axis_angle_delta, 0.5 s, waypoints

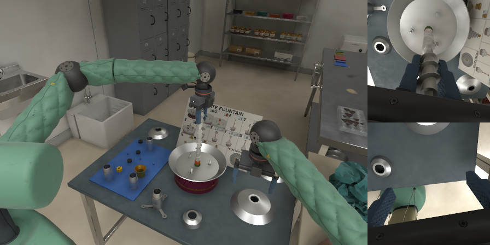R 553 -440 273, 0 0 -100, 0 -100 0, 110. L 772 -180 345, 0 0 -100, 94 -34 0, 26. Base. Camera -77 -417 885, 79 29 -54, 36 -93 3

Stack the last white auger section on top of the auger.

right position: 0.0 0.0 0.0
left position: 0.0 0.0 -0.4; rotation: -0.57 -0.81 0.11 0.3; gripper: 0.1
base: 0.0 0.0 0.0
